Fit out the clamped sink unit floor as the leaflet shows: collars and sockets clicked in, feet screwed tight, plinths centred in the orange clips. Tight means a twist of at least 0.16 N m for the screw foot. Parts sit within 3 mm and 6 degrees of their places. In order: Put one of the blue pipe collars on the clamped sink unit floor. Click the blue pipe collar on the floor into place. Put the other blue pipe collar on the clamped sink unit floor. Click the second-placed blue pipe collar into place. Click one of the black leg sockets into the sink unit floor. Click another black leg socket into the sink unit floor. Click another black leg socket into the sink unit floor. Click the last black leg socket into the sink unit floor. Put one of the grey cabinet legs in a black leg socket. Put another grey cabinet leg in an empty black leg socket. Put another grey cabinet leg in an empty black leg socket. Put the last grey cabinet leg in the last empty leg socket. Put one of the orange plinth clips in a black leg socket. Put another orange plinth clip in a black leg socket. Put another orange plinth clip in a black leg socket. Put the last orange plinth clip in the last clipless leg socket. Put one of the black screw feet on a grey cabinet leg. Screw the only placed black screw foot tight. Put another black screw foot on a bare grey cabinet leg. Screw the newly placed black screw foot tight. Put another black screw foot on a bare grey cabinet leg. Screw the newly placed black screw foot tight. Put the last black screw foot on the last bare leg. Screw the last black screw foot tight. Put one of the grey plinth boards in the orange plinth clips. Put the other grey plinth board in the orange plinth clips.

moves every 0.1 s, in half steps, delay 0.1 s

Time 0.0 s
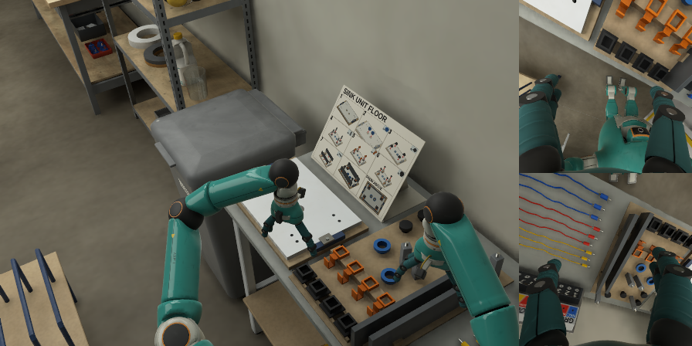C540 R571749443500600499420501560126t500425646i512574647m488574647e583725378 L494769504500600500580500441126t500575645i512426647m488426647e429745510

hold
R500494500 L500494500
R499482498e497482497 L499482498e499482496
R497466497502500499500e494464494 L499466498502500499500e496464493
R497454497e492454494 L497452499e495454491
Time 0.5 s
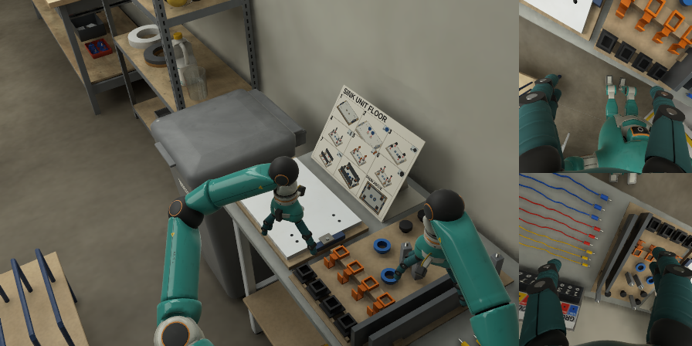C540 R571745443500600500420500560126t500425646i512574647m488574647e582721378 L494765504500600501580500441126t500575645i512426647m488426647e428741509

R499446496e490454501 L497444499e500454492
R497444499501500497500e490454501 L499446498501500497500e501454491
R498452501e491456499 L499454498e500458492
R499458498e492458496 L499458498e499456490
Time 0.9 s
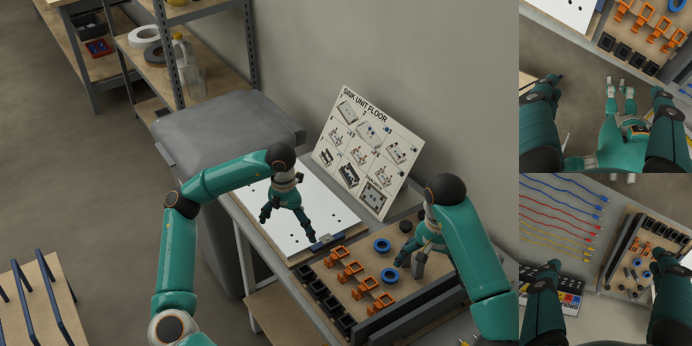C540 R570734442501600501420501560126t500425646i512574647m488574647e580714378 L494754504501600502580500441126t500575645i512426647m488426647e428733508

R499458498e492458496 L499458498e498456488
R499458498e492458496 L499458498e498456488
R497454499e490454495 L500454500e498454486
R500456500e488454495 L500456500e497454482
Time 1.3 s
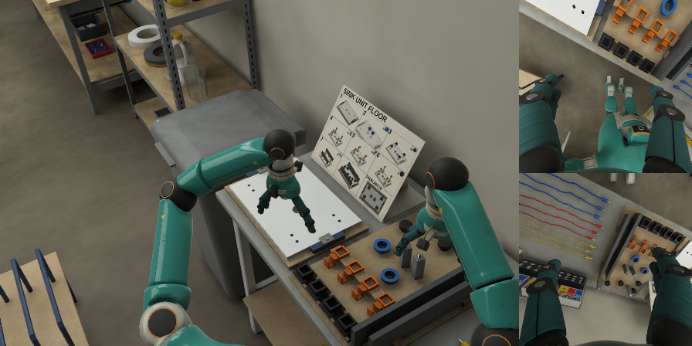C540 R570725442501600501420501560126t500425646i512574647m488574647e578704377 L494744503501600502580500441126t500575645i512426647m488426647e428723505

R501460502e484456497 L500460500e498456480
R503470503e482460497 L503470503e497460478
R506486506498500501500e482468497 L504486505499500503500e497468478
R507504508497500503500 L504504507497500503500
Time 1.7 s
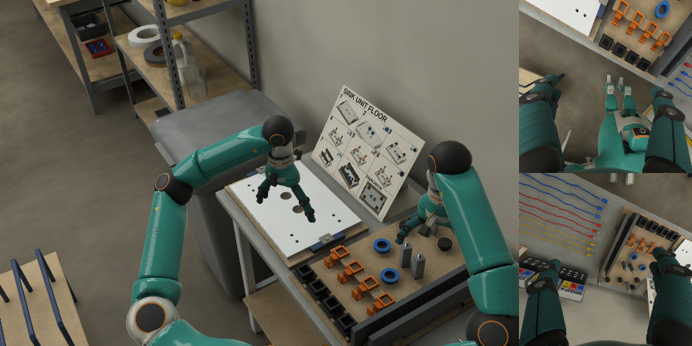C540 R570716442501600500420501560126t500425646i512574647m488574647e574693376 L494736504500600501580500441126t500575645i512426647m488426647e428712500

R505510509 L504510505
hold
hold
hold
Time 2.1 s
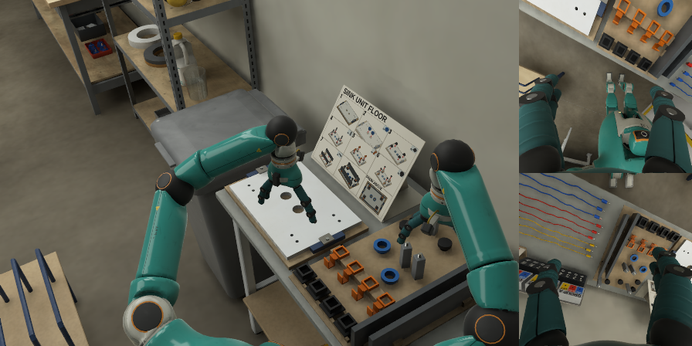C540 R571718443500600499420501560126t500425646i512574647m488574647e574693377 L495738505500600500580500441126t500575645i512426647m488426647e428712500

hold
B500501500
B501503499
B502506497
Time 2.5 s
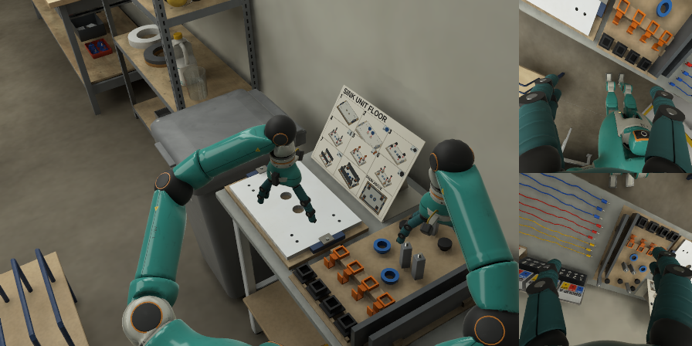C540 R571718443500600499420500560126t500425646i512574647m488574647e574693378 L494738505500600500580500440126t500575645i512426647m488426647e428712500

L498498501 B504508496
B505511495
B505513494
B506515493
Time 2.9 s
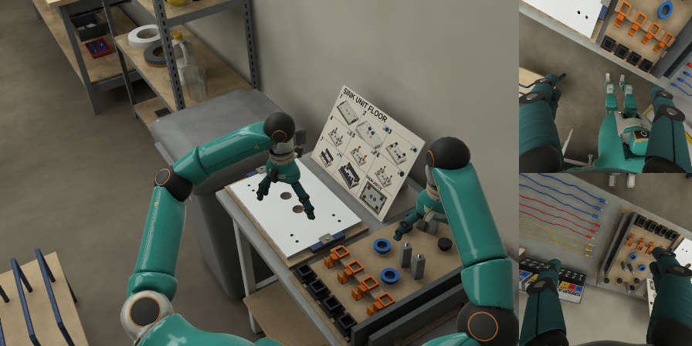C540 R569718446500600499421500561126t500425646i512574647m488574647e571693380 L494738508500600500579500439126t500575645i512426647m488426647e427712505

B507518492
B508520491
B509522490
B510524489
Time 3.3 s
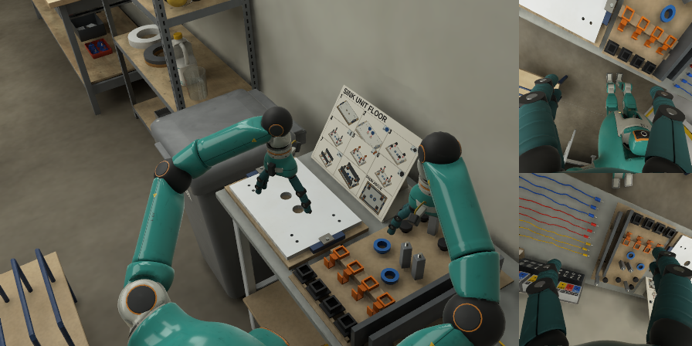C540 R567718450500600499422500563126t500425646i512574647m488574647e567693383 L492738514500600500578500438126t500575645i512426647m488426647e426712511

B511527488
B511529488
B512530487
B513531486
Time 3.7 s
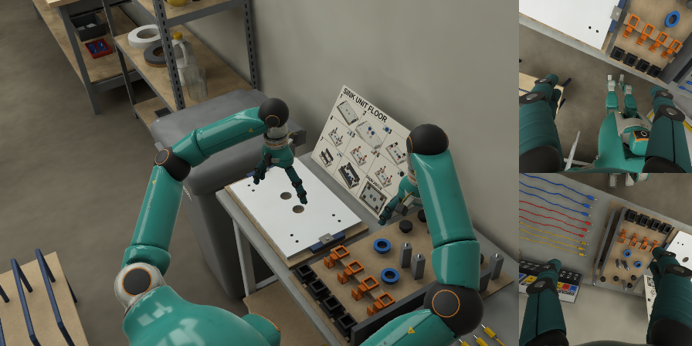C540 R562718457500600499425500566126t500425646i512574647m488574647e561693390 L490738524500600500576500435126t500575645i512426647m488426647e424712522

B514533485
R502500499 B514534484
B514535484
B515537484
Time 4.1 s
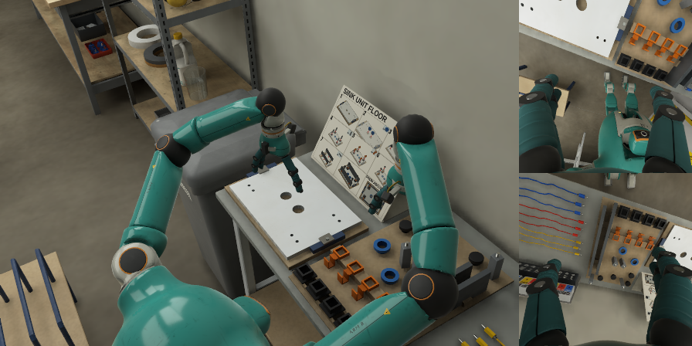C540 R557718467500600499428501570126t500425646i512574647m488574647e552693401 L489738537500600500572500431126t500575645i512426647m488426647e423712541

B515538483
B516538483
B516539483
B516539482
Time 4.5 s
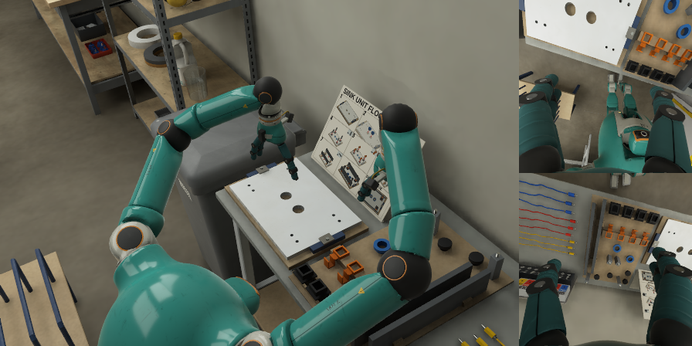C540 R553717476500600499431501573126t500425646i512574647m488574647e545693409 L488738549500600500569500428126t500575645i512426647m488426647e422712554

B516540482
B517540482
B517540482
B516539482
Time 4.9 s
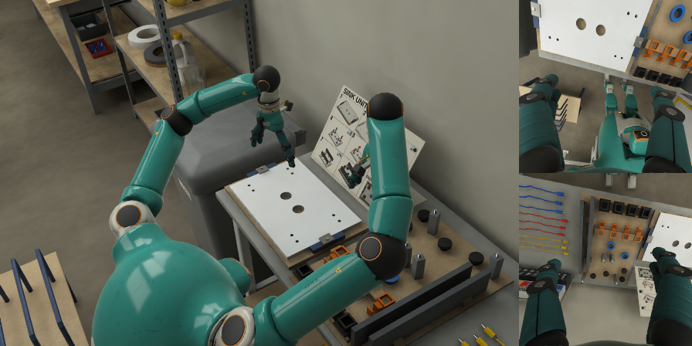C540 R548717488500600499436501577126t500425646i512574647m488574647e535693424 L487738566500600500564500424126t500575645i512426647m488426647e422712577

B516539482
B516539483
B516538483
B515537483
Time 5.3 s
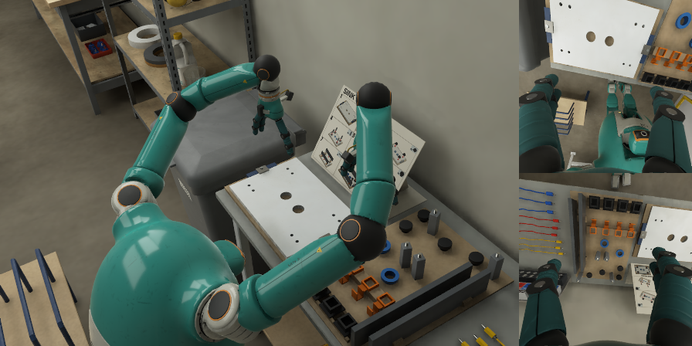C540 R545717498500600499440500580126t500425646i512574647m488574647e530693432 L488737578500600500561500421126t500575645i512426647m488426647e423712590

B515536484
B514535485
B514534485
B513533485
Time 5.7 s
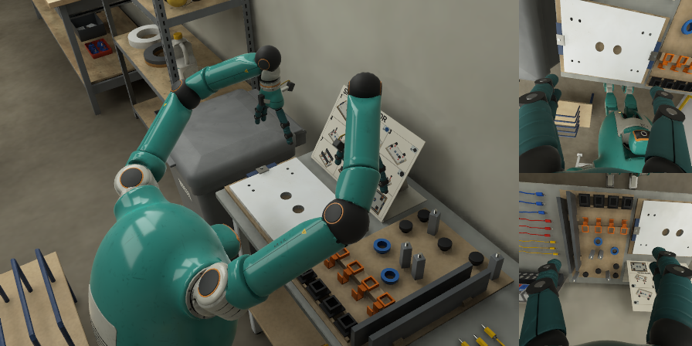C540 R542718508500600499444501583126t500425646i512574647m488574647e524693444 L489738591500600500557500418126t500575645i512426647m488426647e424712606

B512531486
B512529487
B511527488
B510525488
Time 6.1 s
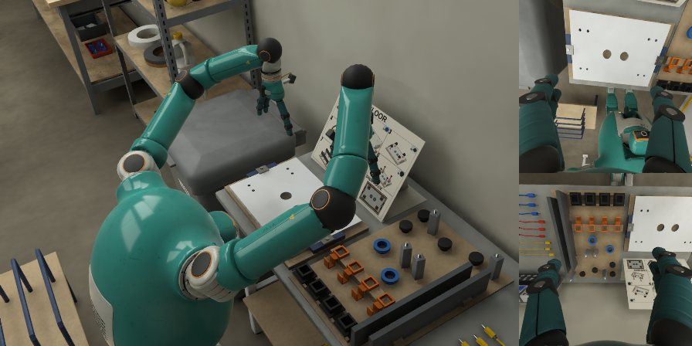C540 R539717517500600499447501585126t500425646i512574647m488574647e519693454 L490738602500600500553500415126t500575645i512426647m488426647e426712620

B510524489
B509522490
B508519492
B507517493
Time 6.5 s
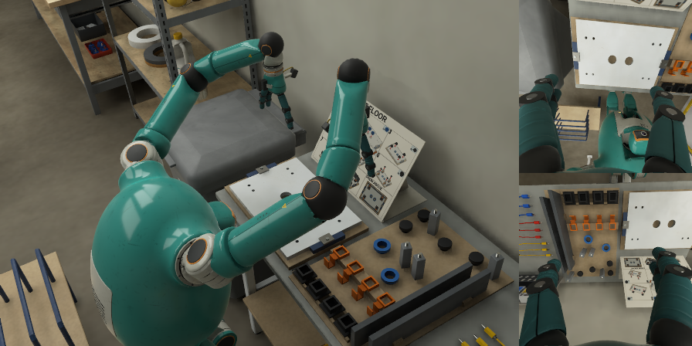C540 R538717524500600499450501586126t500425646i512574647m488574647e515693461 L491738610500600500551500414126t500575645i512426647m488426647e428712631

B506514494
B504512494
B503510495
B503507497
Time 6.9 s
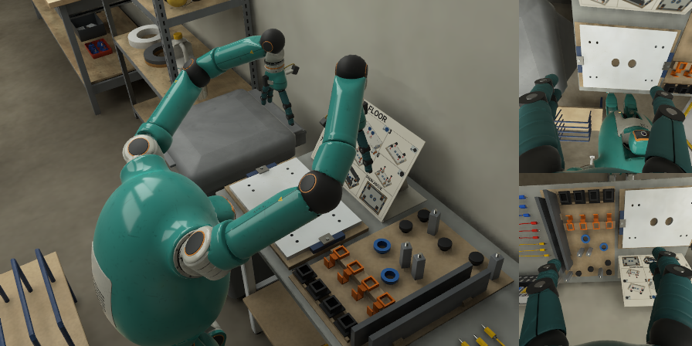C540 R537718528500600499451501587126t500425646i512574647m488574647e513693466 L492738615500600500549500413126t500575645i512426647m488426647e430712637

B502504498
hold
hold
hold
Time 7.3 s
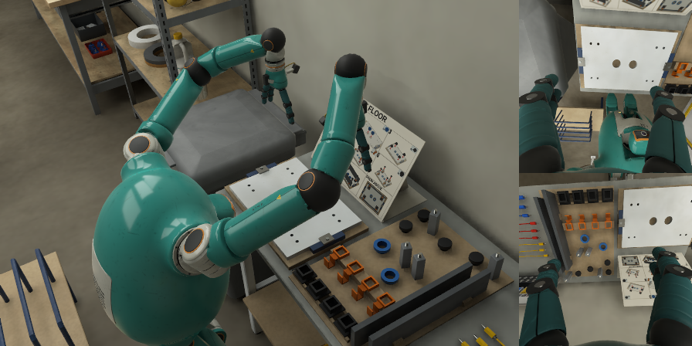C540 R537718529500600499452501588126t500425646i512574647m488574647e512693468 L493738616500600500549500413126t500575645i512426647m488426647e430712639

hold
hold
hold
hold
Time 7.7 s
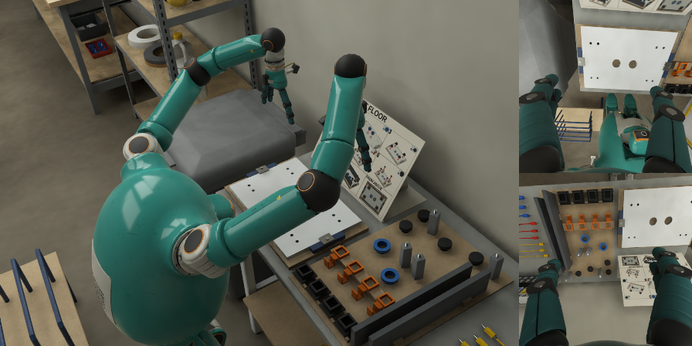C540 R537717529500600499452501588126t500425646i512574647m488574647e512693467 L493738616500600500549500413126t500575645i512426647m488426647e430712639

hold
R504512501500498500500t500506500i500494500m500494500e499498496 L489504504e483494507
R509528503500494500500t500512500i500488500m500488500e497498490 L472510511e463486516
R516552505500488500500t500511500i500489500m500489500e500500487 L447520519e433482527
R523576507500482500500t500509499i500490499m500490499e508514487 L422528526e408482533
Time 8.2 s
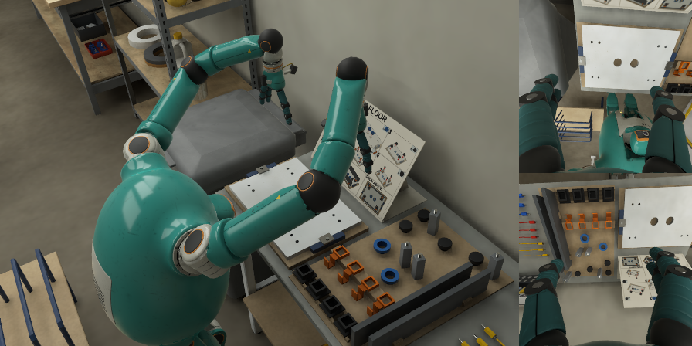C540 R538721529500600499450501587118t500431646i512567647m488567647e512693467 L490739617500600500549500413126t500575645i512426647m488426647e427711641

R530600509500478500500t500507500i500489500m500489500 L402536535e386494538
R537614511500474500500t500506500i500489500m500489500 L389540539
R541622510501472502500t500506500i500488500m500488500 L383544541
R539620511503472501500t500507500i500489500m500489500 L385542540
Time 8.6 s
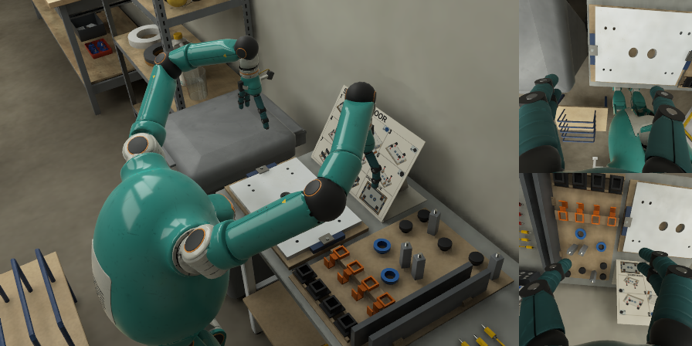C540 R546744531499600498435501576092t500443646i512552647m488552647e518702465 L466747625500600500549500413126t500575645i512426647m488426647e396711650

R539620511502474499500t500507500i500490500m500490500 L383542541
R539622511502474499500t500508500i500495500m500495500 L382542539
R539622511500472500500t500509500i500497500m500497500 L383544541
R539622511500472500500t500505500i500499500m500499500 L383544541
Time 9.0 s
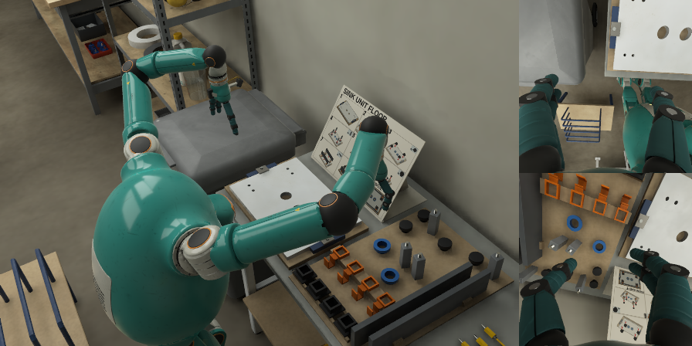C540 R553768533498600499422499563074t500450646i512542647m488542647e522711466 L444755632500600500548500413126t500575645i512426647m488426647e374715650

R539620511502472499500t500503500i500493500m500493500 L383542541
R539618511502474499500t500500499i500499500m500499500 L385540540
R534606508501478497500t500504500i500497500m500497500 L398538536
R525590507501482497500t500503500i500502500m500502500 L415532531e422512438
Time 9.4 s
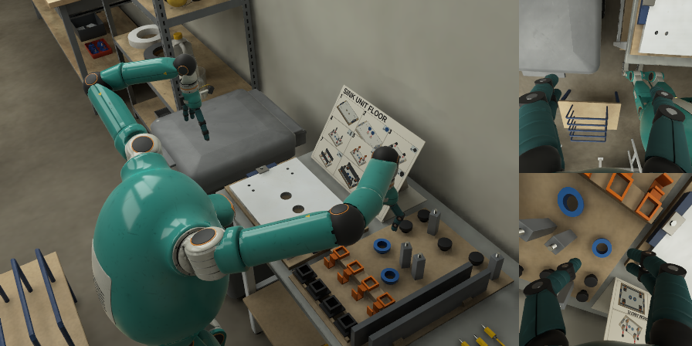C540 R562797536498600499410498543065t500456645i512538647m488538647e527728473 L415766642500600500548500413126t500575645i512426647m488426647e340718633

R516562505500488500500 L439522521
R508538504500494500500 L464512513
R503518501 L483506507
L494502502
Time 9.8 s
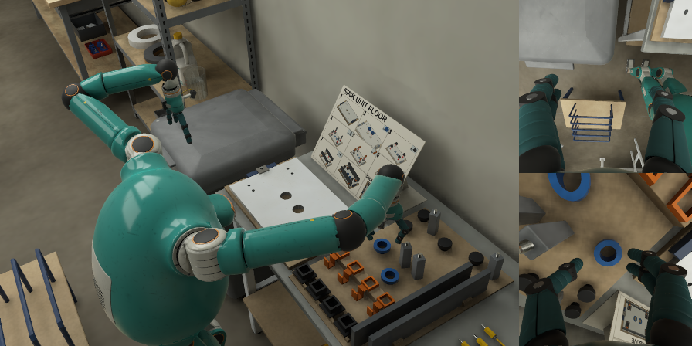C540 R565809537498600499407498536064t500458646i512539647m488539647e528734475 L404770645500600500548500412126t500575645i512426647m488426647e333719626

hold
hold
hold
R499506503
R497514503
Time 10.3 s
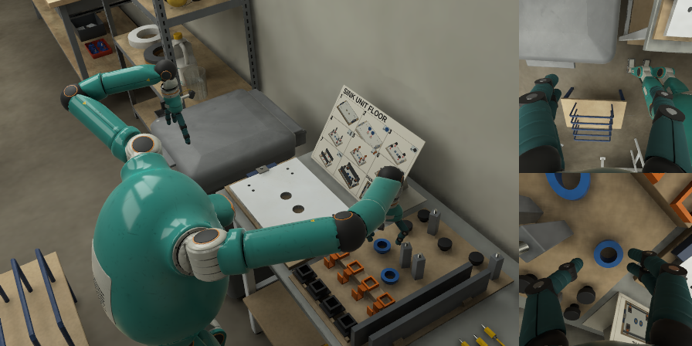C540 R565810537498600499407499536064t500458646i512540647m488540647e528734475 L403770646500600500548500413126t500575645i512426647m488426647e332719626

R497526503
R497532503
R498528501
R500518500
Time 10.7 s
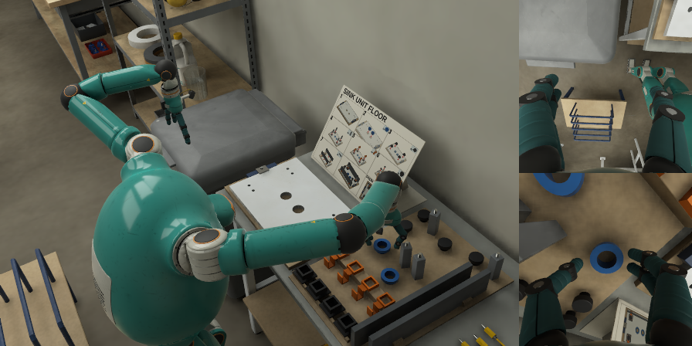C540 R564815537498600499407498536064t500458646i512540647m488540647e528736476 L404770646500600500548500413126t500575645i512426647m488426647e332719626

R500510500
hold
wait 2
Rt500508500i500492500m500492500
Rt500512500i500488500m500488500
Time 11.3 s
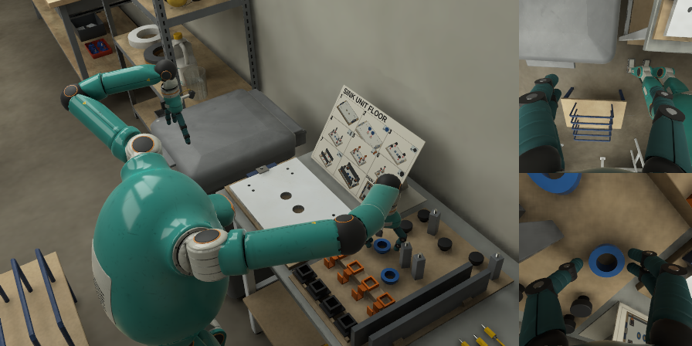C540 R564817537498600499407499536063t500459646i512539647m488539647e529738476 L404770646500600500548500413126t500575645i512426647m488426647e332719626

Rt500512500i500488500m500488500
Rt500503499i500497499m500497499
Rt500507498i500495498m500495498
Rt500512497i500492498m500491498
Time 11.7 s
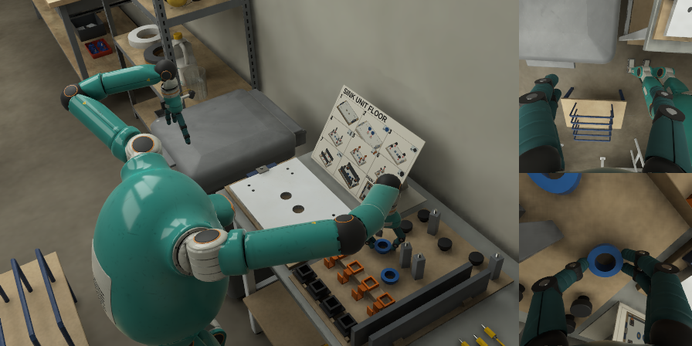C540 R564817537498600499407499536045t500468646i512530647m488530647e529738476 L404770646500600500548500413126t500575645i512426647m488426647e332719626

Rt500514497i500491498m500490498
Ri500490498m500490498
Rt500513497m500490498
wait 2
R500488500
R499474503
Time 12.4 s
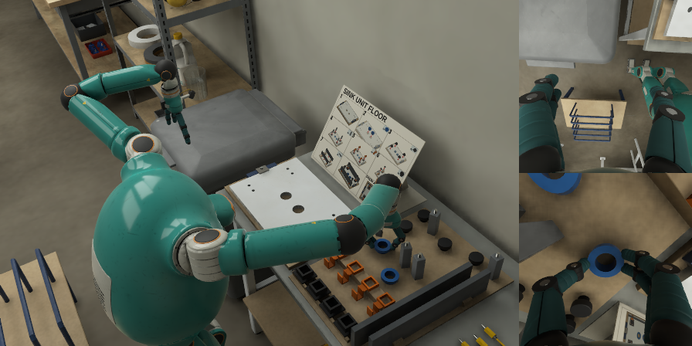C540 R564817537498600499407499536042t500470645i512529646m488529646e529738476 L404770646500600500548500413126t500575645i512426647m488426647e332719626

R492450509
R478438517502500499500
R450452543
R423480568504500499500
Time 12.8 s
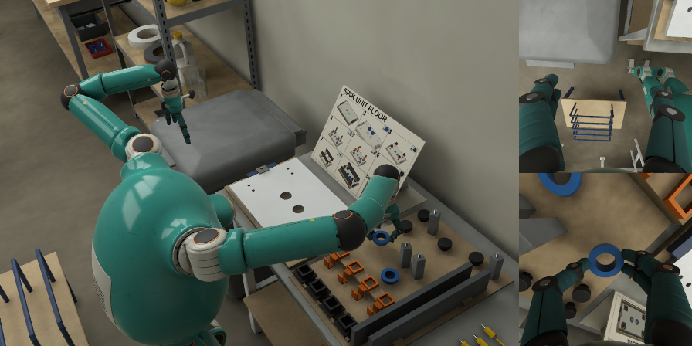C540 R562807539499600500407499536042t500470645i512529646m488529646e528733475 L404770646500600500548500413126t500575645i512426647m488426647e332719626

R408496581504500499500
R406500582504500499500e492486549
R406502582504500499500
R406500582504500499500
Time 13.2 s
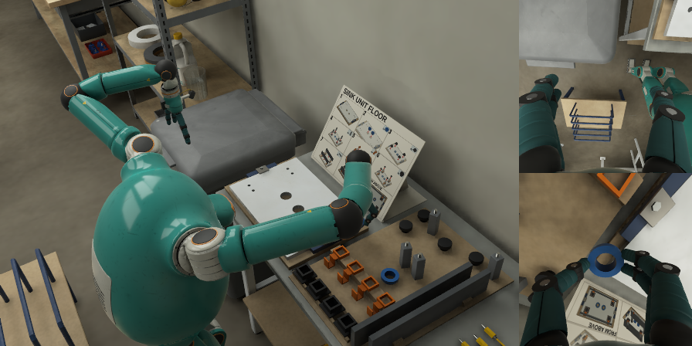C540 R541805557500600503407499536042t500470645i512529646m488529646e526729486 L404770646500600500548500413126t500575645i512426647m488426647e332719626

R406502582504500501500
R408500581506500500500
R408502581506500498500
R408502581504500499500
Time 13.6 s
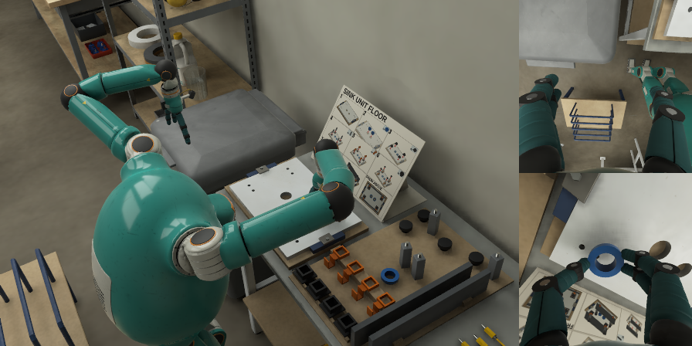C540 R521805575501600506407499536042t500470645i512529646m488529646e522729501 L404770646499600500548500413126t500575645i512426647m488426647e332719626

R408502581504500499500
R409502579506500498500
R419500569
R436504556504500499500
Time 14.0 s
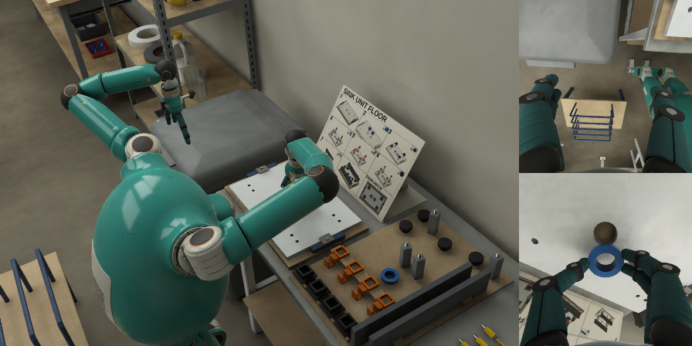C540 R503806591502600509407499536042t500470645i512529646m488529646e516729514 L404770646499600500548500413126t500575645i512426647m488426647e332719626

R461512535
R480516517
R495514504
R500510500
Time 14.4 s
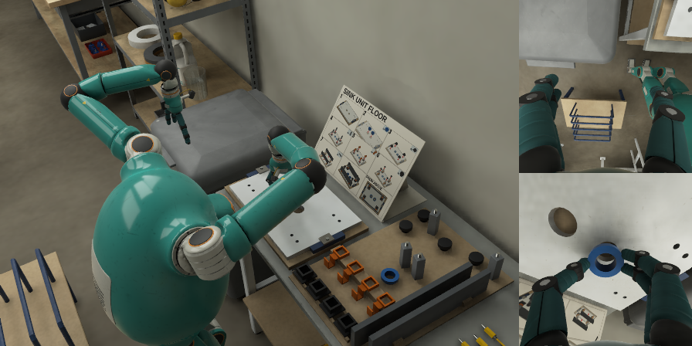C540 R493808599503599510407499536042t500470645i512529646m488529646e510731523 L403770646500600500548500413126t500575645i512426647m488426647e332719626

hold
R500504500
hold
R500500500
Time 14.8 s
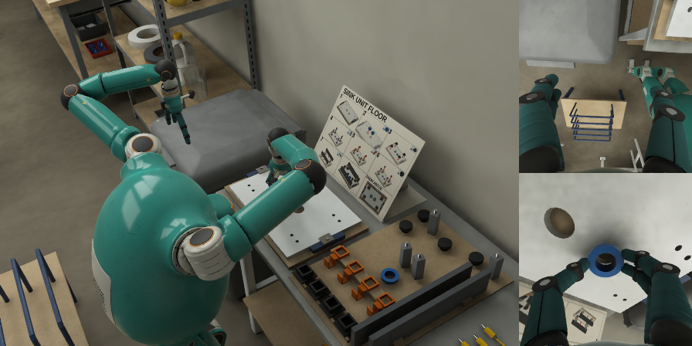C540 R493809599503599510407499536042t500470645i512529646m488529646e510732523 L404770646500600500548500413126t500575645i512426647m488426647e332719626

hold
hold
R499502503
hold
R499504503499500498500
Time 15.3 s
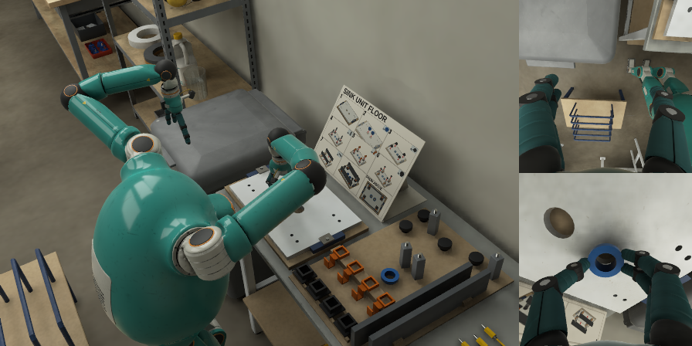C540 R493809599503599511407499536042t500470645i512529646m488529646e510732523 L404770646500600500548500413126t500575645i512426647m488426647e332719626

R500506500
R500506500
hold
R499500498
